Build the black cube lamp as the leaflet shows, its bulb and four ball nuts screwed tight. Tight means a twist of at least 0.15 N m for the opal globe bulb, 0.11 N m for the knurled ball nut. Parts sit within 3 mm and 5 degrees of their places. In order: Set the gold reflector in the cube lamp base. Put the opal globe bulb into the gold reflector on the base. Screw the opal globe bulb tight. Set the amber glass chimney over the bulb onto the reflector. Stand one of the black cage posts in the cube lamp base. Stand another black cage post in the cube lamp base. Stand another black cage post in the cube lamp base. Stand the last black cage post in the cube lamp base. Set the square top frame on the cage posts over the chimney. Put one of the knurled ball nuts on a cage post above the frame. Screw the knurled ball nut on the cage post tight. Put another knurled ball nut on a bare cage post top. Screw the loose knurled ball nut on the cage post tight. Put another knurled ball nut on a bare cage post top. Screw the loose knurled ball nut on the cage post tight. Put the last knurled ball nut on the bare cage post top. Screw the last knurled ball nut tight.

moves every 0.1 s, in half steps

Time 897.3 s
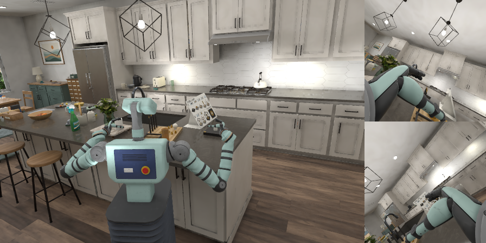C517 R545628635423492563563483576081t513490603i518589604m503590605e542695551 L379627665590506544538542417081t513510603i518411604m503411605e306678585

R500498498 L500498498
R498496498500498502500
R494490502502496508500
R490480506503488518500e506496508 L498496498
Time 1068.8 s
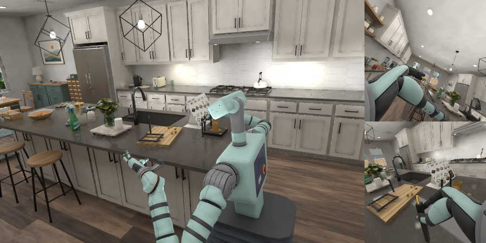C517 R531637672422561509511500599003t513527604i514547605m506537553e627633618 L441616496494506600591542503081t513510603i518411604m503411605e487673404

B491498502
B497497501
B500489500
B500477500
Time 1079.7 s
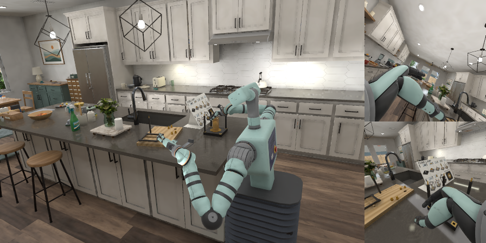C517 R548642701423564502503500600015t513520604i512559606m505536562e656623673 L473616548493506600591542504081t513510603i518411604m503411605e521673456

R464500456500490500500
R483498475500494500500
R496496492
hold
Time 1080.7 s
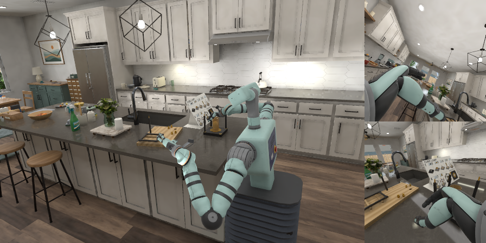C517 R545643697423564499499500600015t513520604i512559606m505536562e653618675 L473616548493506600591542504081t513510603i518411604m503411605e521673456

hold
hold
B500503499
B499511497
B498523493
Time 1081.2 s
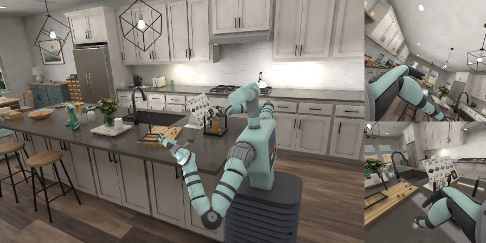C517 R545643697423564499500500600015t513520604i512559606m505536562e652618673 L473616548494506600591542503081t513510603i518411604m503411605e520673454

B496535489
B495546487
B495554485
B495560482
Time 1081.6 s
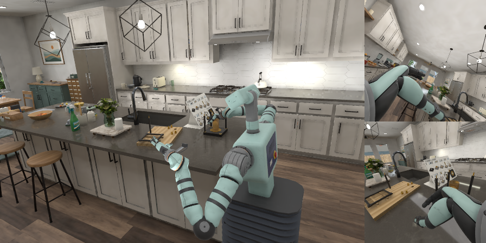C517 R543642680423564503503500600015t513520604i512559606m505536562e649618653 L465616534497506600591542500081t513510603i518411604m503411605e509673439

B495563481
B495563482
B495560482
B495556483
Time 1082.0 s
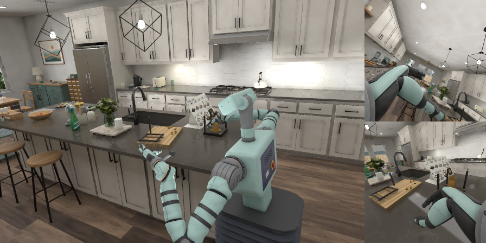C517 R538643658424564507509500600015t513520604i512559606m505536562e644618625 L453616517503506600591542495081t513510603i518411604m503411605e491673421

B496549486
B496539489
B497528492
B499516495
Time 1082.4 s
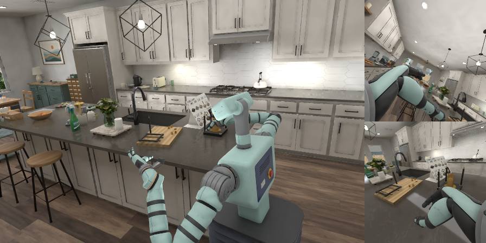C517 R535642643424564510513499599015t513520604i512559606m505536562e640618607 L444616505507505600591542492081t513510603i518411604m503411605e479673408

B501505498
B507501499
B515503498
B523506496
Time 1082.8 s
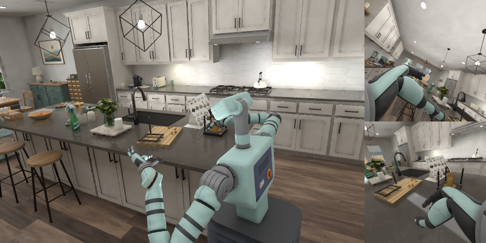C517 R535643645424564510513500599015t513520604i512559606m505536562e636618607 L443615508508506600590542491081t513510603i518411604m503411605e475673409

B531508495
B539510494
B546511492
B552513491
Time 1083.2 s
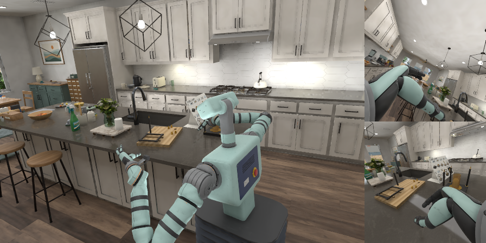C517 R520642651424564512515500599015t513520604i512559606m505536562e623618612 L426616515509506599590542489081t513510603i518411604m503411605e458673417

B557514491
B561515490
B564516489
B567517489
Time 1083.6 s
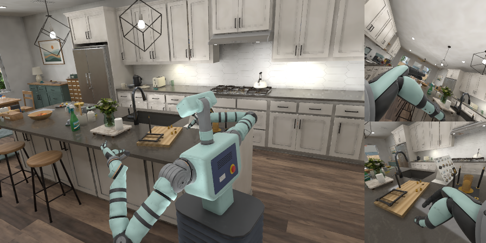C517 R500643664425564514518500598015t513520604i512559606m505536562e602618621 L402616531512506599590542486081t513510603i518411604m503411605e431673431

B568517489
B567517489
B566516489
B564515489
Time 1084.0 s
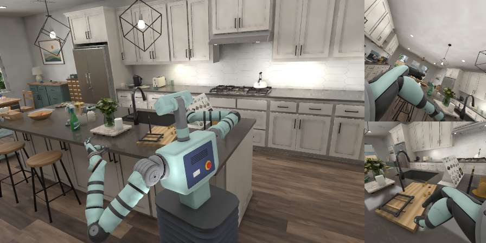C517 R477643678425564517522500598015t513520604i512559606m505536562e578618631 L375616549516506599589542483081t513510603i518411604m503411605e401673448

B561515490
B556514491
B550513492
B544511492
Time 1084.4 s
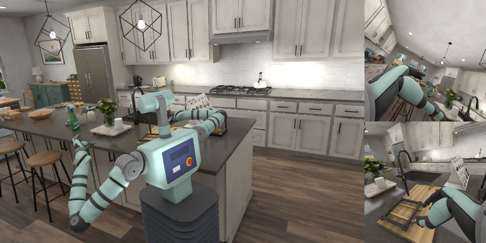C517 R459643691426564519524500597015t513520604i512559606m505536562e559619641 L353616564519506598589542481081t513510603i518411604m503411605e376673462

B538510493
B530508495
B522505497
B514503498
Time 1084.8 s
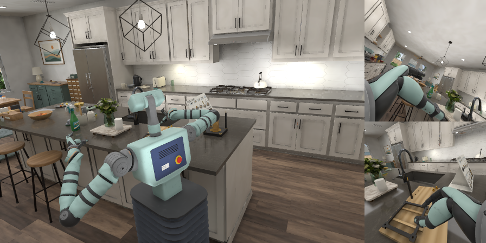C517 R449643697426564520526500597015t513520604i512559606m505536562e548619646 L341616573520506598589542479081t513510603i518411604m503411605e363673471

hold
hold
hold
Re498504504 B500500500
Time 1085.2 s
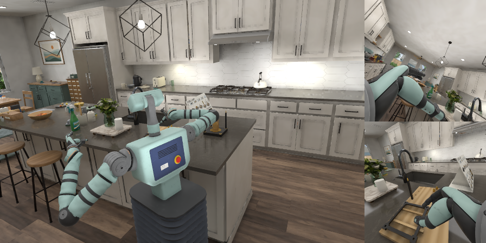C517 R449642698426564520526500597015t513520604i512559606m505536562e547619647 L341616573520506598588542479081t513510603i518411604m503411605e361673472

R498498502e500526506
Re500548508
Re496560510
Re490566510
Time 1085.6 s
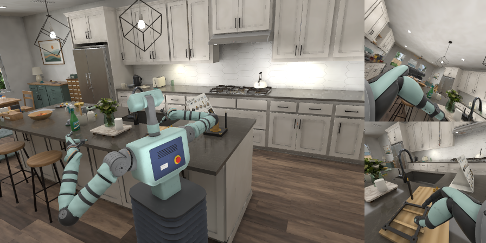C517 R449643698426564520526500597015t513520604i512559606m505536562e546628649 L340616574520506598588542479081t513510603i518411604m503411605e361673472

hold
hold
hold
hold
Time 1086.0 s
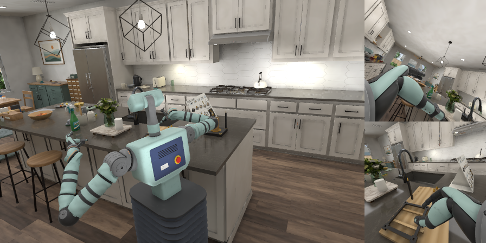C517 R449643698426564520526500597015t513520604i512559606m505536562e545633649 L340616574520506598588542479081t513510603i518411604m503411605e361673472

hold
R491498520e485496511
R482500541
R475498559502500502500
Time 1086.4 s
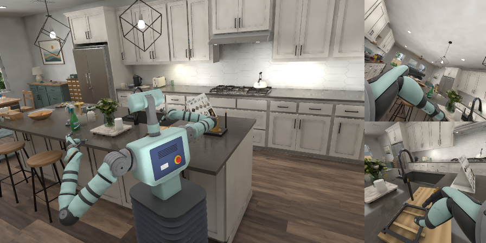C517 R447643703426564520526500597015t513520604i512559606m505536562e543631652 L340616574520506598588542479081t513510603i518411604m503411605e361673472

R473498573
R470496587500500502500
R468496595500500504500
R466496597
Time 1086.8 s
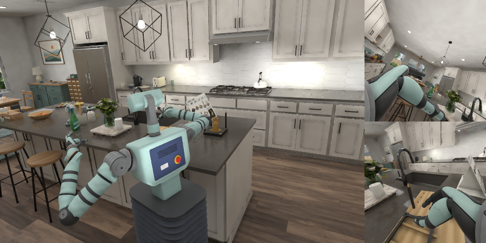C517 R440643721425563519526501597015t513520604i512559606m505536562e532633659 L340616574520506598588542479081t513510603i518411604m503411605e361673472

R466496597504502504500
R464496598
R464496598
R464496596502502504500
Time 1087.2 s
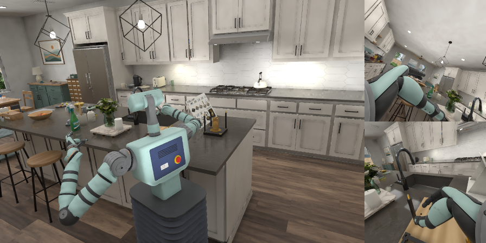C517 R432643743424562520526501597015t513520604i512559606m505536562e514639666 L340616574520506598588542479081t513510603i518411604m503411605e361673472

R466500589
R473520563
R478538537504502502500
R479536519
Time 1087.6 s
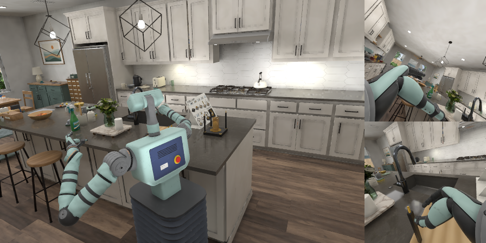C517 R425648758423561520526501597015t513520604i512559606m505536562e497640669 L340616574520506598588542479081t513510603i518411604m503411605e361673472

R480524509
R486512501
hold
R500496498500500500500
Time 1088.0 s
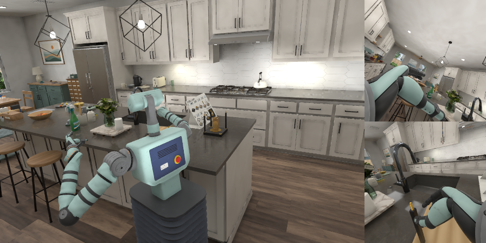C517 R422651759423560521527500596015t513520604i512559606m505536562e493642669 L340616574520506598588542479081t513510603i518411604m503411605e361673472

R502496498
hold
hold
hold
R492508494
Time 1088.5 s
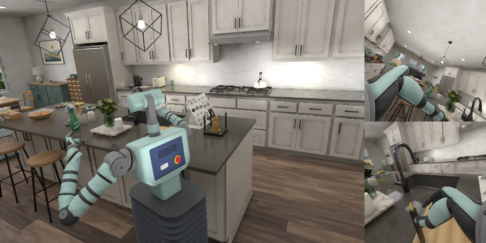C517 R422651760423560521526500596015t513520604i512559606m505536562e493641669 L340616574520506598588542479081t513510603i518411604m503411605e361673472

R482518493
R480518497
R482512499
R490506498
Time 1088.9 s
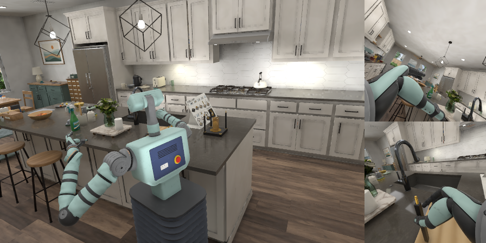C517 R417656759423560521526500597015t513520604i512559606m505536562e489643669 L340616574520506598588542479081t513510603i518411604m503411605e361673472

hold
R502496498
Rt500503500i500496500
Rt500505500i501493500
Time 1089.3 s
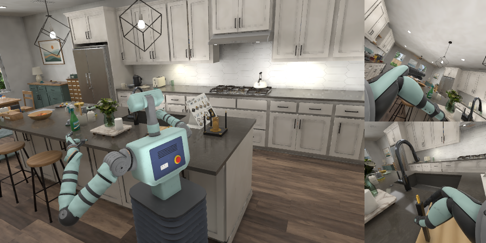C517 R417656759423560521526500596014t513520604i513558606m505536562e489643669 L340616574520506598588542479081t513510603i518411604m503411605e361673472

hold
Rt500504500i501493500
Rt499504500i500493500
Rt499504500i500493500
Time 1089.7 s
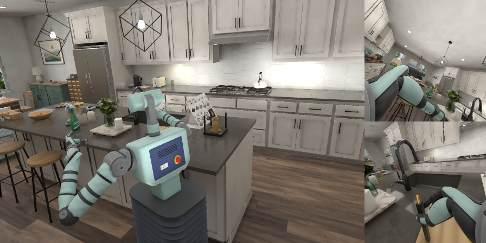C517 R417656759423560521526500596005t513525605i513550606m505536562e489643669 L340616574520506598588542479081t513510603i518411604m503411605e361673472

Rt500504500i501493499
Ri501495498
Rt501507498i501492497m500500498
Rt501511496i501490496m500500497
